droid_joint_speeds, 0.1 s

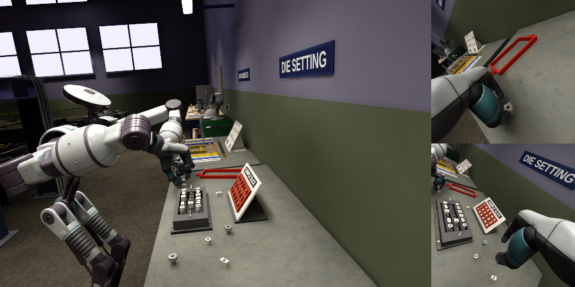R joints 122 69 -77 75 123 -73 -49, 775 -506 1183, 12 16 -98, 57 79 20, 16, tips 21 33 153, 23 84 155, 9 54 93. L joints 138 39 -129 133 71 -98 161, 547 217 906, 1 3 -100, -36 -93 -4, 23, tips 22 -28 153, 22 -88 155, 9 -54 92. Torso joints 431. Base. Camera 1060 -1370 1497, -17 96 -22, 98 16 -8

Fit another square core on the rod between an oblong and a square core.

[0.00, 0.00, 0.00, 0.00, 0.00, 0.00, 0.00, 0.87, 0.000, 0.000, 0.000, 0.000, 0.000, 0.000, 0.000, 0.000, 0.000, -0.14, -0.04, -0.03, -0.04, -0.11, 0.03, 0.07, 0.86, 0.010, -0.010, 0.000, 0.010, 0.020, 0.000, 0.000, 0.000, 0.000, 0.000, 0.000, 0.000, 0.00]
